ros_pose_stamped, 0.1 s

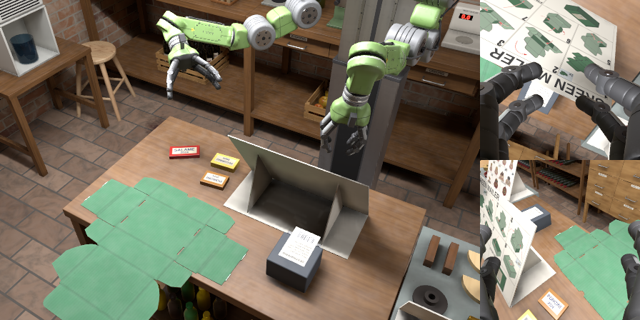R 604 -294 356, 54 77 -34, 82 -58 0, 126, tips 18 -74 147, 18 74 147, -18 74 147, -18 -74 147. L 579 163 332, -2 -11 -99, -48 87 -9, 40, tips 18 31 147, 18 -25 147, -18 -25 147, -18 25 147. Base. Camera 1443 448 1071, -61 -42 -67, -56 83 -1
right_pose: {position: {x: 0.6039, y: -0.2939, z: 0.3560}, orientation: {x: -0.728, y: -0.377, z: -0.509, w: 0.263}}
right_gripper: {position: 0.1261}
right_thumb: {thumb_x: 0.0184, thumb_y: -0.0739, thumb_z: 0.1466}
right_index: {index_x: 0.0184, index_y: 0.0737, index_z: 0.1467}
right_middle: {middle_x: -0.0184, middle_y: 0.0737, middle_z: 0.1467}
right_ring: {ring_x: -0.0184, ring_y: -0.0738, ring_z: 0.1467}
left_pose: {position: {x: 0.5792, y: 0.1628, z: 0.3318}, orientation: {x: 0.247, y: -0.967, z: 0.053, w: 0.022}}
left_gripper: {position: 0.0398}
left_thumb: {thumb_x: 0.0184, thumb_y: 0.0306, thumb_z: 0.1471}
left_index: {index_x: 0.0184, index_y: -0.0252, index_z: 0.1469}
left_middle: {middle_x: -0.0184, middle_y: -0.0252, middle_z: 0.1469}
left_ring: {ring_x: -0.0184, ring_y: 0.0252, ring_z: 0.1469}
base: {forward: 0.0000, left: 0.0000, turn_left: 0.000}

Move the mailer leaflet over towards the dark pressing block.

right_pose: {position: {x: 0.6039, y: -0.2939, z: 0.3554}, orientation: {x: -0.728, y: -0.376, z: -0.509, w: 0.264}}
right_thumb: {thumb_x: 0.0184, thumb_y: -0.0738, thumb_z: 0.1467}
right_index: {index_x: 0.0184, index_y: 0.0736, index_z: 0.1467}
right_middle: {middle_x: -0.0184, middle_y: 0.0736, middle_z: 0.1467}
right_ring: {ring_x: -0.0184, ring_y: -0.0736, ring_z: 0.1467}
left_pose: {position: {x: 0.5939, y: 0.1398, z: 0.3254}, orientation: {x: 0.380, y: -0.917, z: 0.099, w: 0.074}}
left_gripper: {position: 0.0277}
left_thumb: {thumb_x: 0.0184, thumb_y: 0.0226, thumb_z: 0.1451}
left_index: {index_x: 0.0184, index_y: -0.0112, index_z: 0.1429}
left_middle: {middle_x: -0.0184, middle_y: -0.0112, middle_z: 0.1429}
left_ring: {ring_x: -0.0184, ring_y: 0.0112, ring_z: 0.1429}
base: {forward: 0.0001, left: 0.0000, turn_left: 0.000}
